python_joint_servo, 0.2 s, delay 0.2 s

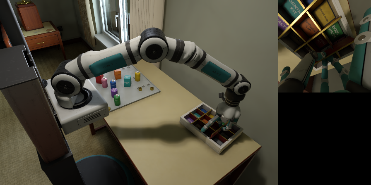R joints 33 60 61 -3 59 54, 635 -387 77, -3 -4 -100, 8 -100 4, 4, tips 0 -6 146, 118 -38 124, 7 10 146, -7 10 146, -112 -36 129. Torso joints 718. Base. Camera -44 -661 799, 43 64 -64, 83 -55 0
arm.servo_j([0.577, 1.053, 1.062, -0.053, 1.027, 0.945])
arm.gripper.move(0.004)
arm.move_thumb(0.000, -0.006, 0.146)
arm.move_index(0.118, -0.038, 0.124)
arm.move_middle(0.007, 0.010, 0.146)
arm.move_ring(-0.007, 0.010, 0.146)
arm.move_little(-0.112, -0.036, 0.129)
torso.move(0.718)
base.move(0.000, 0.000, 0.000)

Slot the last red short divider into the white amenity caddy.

arm.servo_j([0.574, 1.069, 1.050, -0.054, 1.024, 0.948])
arm.gripper.move(0.000)
arm.move_thumb(0.000, 0.005, 0.139)
arm.move_index(0.119, -0.038, 0.123)
arm.move_middle(0.003, 0.004, 0.142)
arm.move_ring(-0.002, 0.002, 0.141)
arm.move_little(-0.111, -0.036, 0.130)
